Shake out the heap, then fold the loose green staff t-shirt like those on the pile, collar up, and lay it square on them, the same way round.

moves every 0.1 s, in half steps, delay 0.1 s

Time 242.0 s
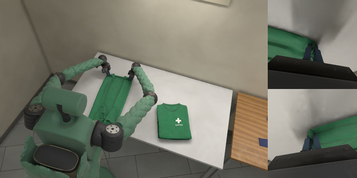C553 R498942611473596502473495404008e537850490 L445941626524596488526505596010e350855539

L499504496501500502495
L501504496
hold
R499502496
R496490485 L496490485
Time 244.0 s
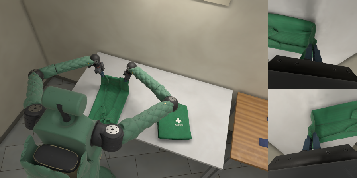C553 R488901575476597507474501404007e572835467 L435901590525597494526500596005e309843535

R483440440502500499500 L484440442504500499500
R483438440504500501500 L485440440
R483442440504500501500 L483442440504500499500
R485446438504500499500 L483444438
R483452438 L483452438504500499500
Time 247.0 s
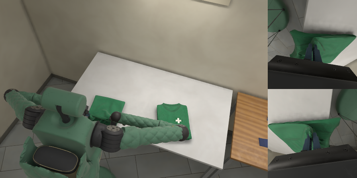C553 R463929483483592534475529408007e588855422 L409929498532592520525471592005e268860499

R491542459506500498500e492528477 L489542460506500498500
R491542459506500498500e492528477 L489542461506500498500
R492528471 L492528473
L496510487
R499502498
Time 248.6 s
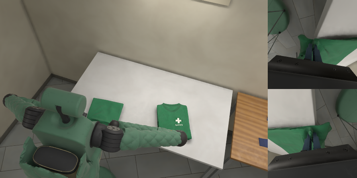C553 R461939474484591537475533409007e586863415 L407939489533591524525467591005e266866492

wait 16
R499494498500500500532 L499496498500500500534
R499490498 L500492500
R499490498 L500488500
R499490498 L501488498
R499490498 L501490498
R499490498 L499492498
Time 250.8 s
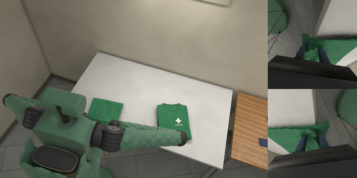C553 R461938474484591537475533409039e587862415 L407937489533591524525467591039e266866492

L499494498
hold
hold
hold
hold
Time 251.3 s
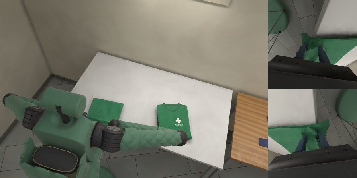C553 R461937474484591537475533409039e587862415 L407937489533591524525467591039e266866492

hold
L498500499
hold
hold
hold
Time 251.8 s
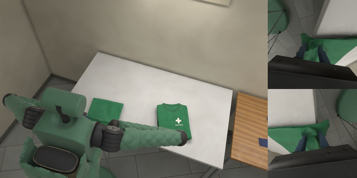C553 R461937474484591537475533409039e587862415 L407937489533591524525467591039e266865492

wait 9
B499500500
B497500500
B496500500
B496500500
B495500500
B493500500
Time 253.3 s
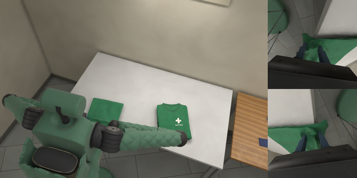C553 R460937472484591537475533409039e586862413 L406937487533591524525467591039e265865490

B492500500
B492500500
B492500500
B491500500
B490500500
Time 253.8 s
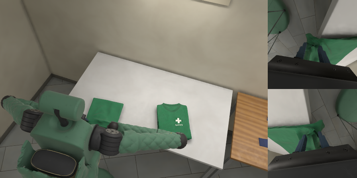C553 R459937469484591537475533409039e585862410 L405937483533591524525467591039e264865487

B490500500
B489500500
B489500500
B490500500
B490500500
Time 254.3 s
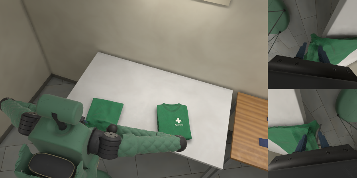C553 R458937463484591537475533409039e584862405 L404937478533591524525467591039e263865481

B489500501
B490500501
B491500500
B491500500
B492500500
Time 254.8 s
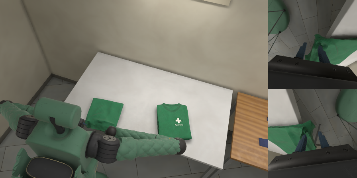C553 R456937458484591537476533409039e582862400 L402937473533591524525467591039e261865476

B493500500
B494500500
B494500500
B495500500
B497500500
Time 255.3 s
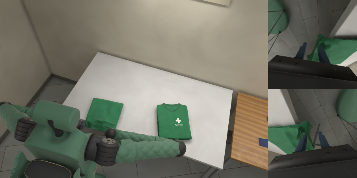C553 R455937454484591537476533409039e581862396 L401937469533591524525467591039e260865472

B498500500
hold
B494500500
B481500500
B467500500
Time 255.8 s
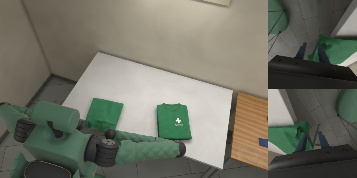C553 R455937453484591537476533409039e581862394 L401937468533591523525468591039e260865470

B458500500
B457500500
B464500501
B480500501
hold
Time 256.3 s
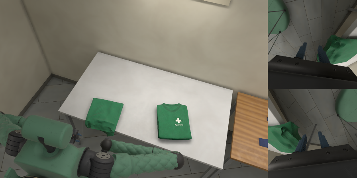C553 R449936431484591538476534409039e575862375 L394936446533591524525467591039e254865451

hold
hold
hold
hold
hold
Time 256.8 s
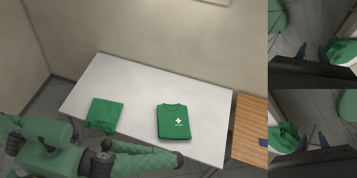C553 R449937433483591537476532409039e575862374 L395937448533591523525468591039e254865450

hold
hold
hold
R502500501501500502540 L501500502500500500540
R508498500504496505540 L495498505502502493540
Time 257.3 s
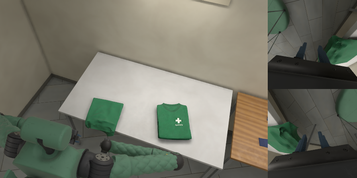C553 R449937432483591537476533409039e575862373 L395937447533591524525467591039e254865450

R516498500509494510540 L487498512503506487540
R526500503514490515540e526486420 L481500520505508480540
R535502505516486520531e525490387 L479500529505510474528
R539502506518486522500e525480394 L479502531505512472500e447460457
R536502511519486524500e521472419 L481502530505512472500e454472453
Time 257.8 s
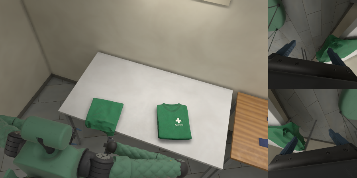C553 R455937433468584544479539410110e581857352 L391937452550584524525460588110e241856441

R532504512519484524500e517472435 L481504528505512472500e462476461
R529504509518486522500e512476447 L483502530507512473500e469476471
R527502509518486522500e509480458 L488502526507512471500e477482477
R521502509518486522500e507484471 L491502521505512472500e484490480
R517502510518486522500e505486488 L495502520505512472500e489498482
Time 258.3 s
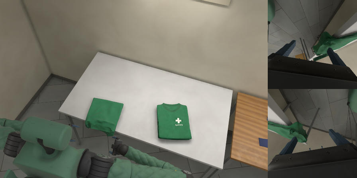C553 R464939437446566551482550415110e585851338 L387939460572566520523450583110e233850433

R511502509518486522500e505488503 L498502517507510473500e496506487
R510502512521490515500e498504499 L502504516513506478500e500524477
R506502513522494506500e489524484 L506502515518504483500e501540465
R501504512523498500500e481540470 L505502511520502490500e501550452
R501502512522502496500e477546461 L503504512521498494500e504552445
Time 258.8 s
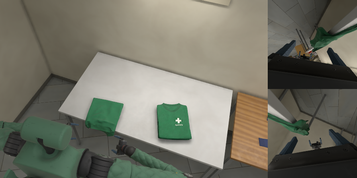C553 R466940440433549555482562423110e584852335 L387940465585549520518438577110e232855426

R503502510521504494500e471548456 L505504509522496496500e507554442
R503504512523504494500 L505504511524496496500e511560435
R506506513525504493500 L506506515526496495500
R504506515528504490500 L506506515528496494500
R504506515530504490500 L506506515530496496500
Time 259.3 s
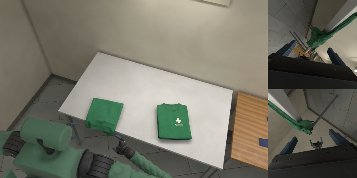C553 R467941444436540566484577439110e576865322 L388941469586540531513422562110e234869409

R502506514531504491500 L508506514532496495500
R502506514531506491500 L510508512531496493500
R502506514531506491500e449554464 L511508511531496493500
R501506512529504492500 L511508511532494495500
R500508515531504491500 L513508511531494493500
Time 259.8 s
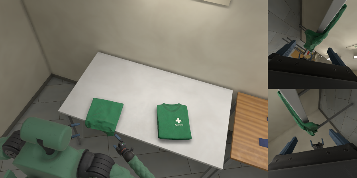C553 R468944448442523579491594466110e561882307 L391944473587523544507406534110e243889387

R497508513530504490500e456544485 L514508506529496494500
R495506512530504490500e461538494 L518506505532496495500
R493506512529504492500e468534503 L518506505532496495500
R494506508523504494500e475526507 L515506502524496496500
R495502505517504495500e486518508 L513504501517498495500
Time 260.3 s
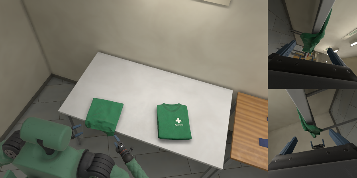C553 R467946452446504584498600494110e551892305 L395947475585504552502400506110e254900378

R497500503510502497500 L506500498510498497500
L502500499
L499498498500500500500
hold
hold
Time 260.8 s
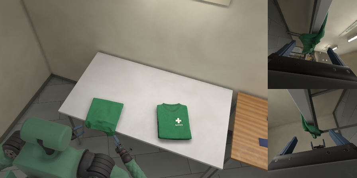C553 R467947453447500585500600500110e550893306 L397947475585500553500400500110e256902377

hold
R496496501502500499500 L501502498504500499500
R495496504e501502512 L505508496510500497500e508506514
R493496506504500499500e505502517 L510514497513500496500e512508522
R492496508504500499500e503504520 L512516499517500495500e517512522
